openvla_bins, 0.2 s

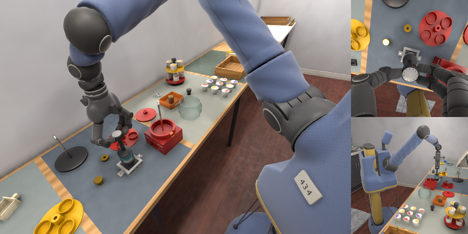R -210 72 571, 8 77 64, 43 -60 67, 29, tips 0 -26 158, 15 25 160, -15 26 160. Base. Camera 579, -8 -77 -63

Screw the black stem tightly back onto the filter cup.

128 128 128 134 186 174 24 128 128 128 128 128 128 128 128 128 128 128 128
